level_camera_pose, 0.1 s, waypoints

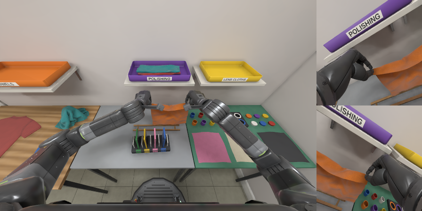R 166 436 429, -18 90 40, -1 -41 91, 0, tips 15 39 124, 17 53 124, 7 45 67, -10 42 60, -22 41 54. L -48 437 428, 17 90 41, 1 41 -91, 0, tips 16 -38 123, 17 -53 124, 6 -45 63, -10 -43 56, -22 -42 51. Base. Head 0 47. Camera 702, 0 73 68, 100 0 0
R542609357482590540499459591000t500500500i500500500m500500500r500500500l500500500 L488609357517590541501541409000t500500500i500500500m500500500r500500500l500500500 B500500500 E500500

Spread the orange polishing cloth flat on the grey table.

R542603354482590539498460592001t500502499i500498499l501500499 L488603353517590539501539408000t501492497i501507497m500501500r500501500 B500499500 E499500
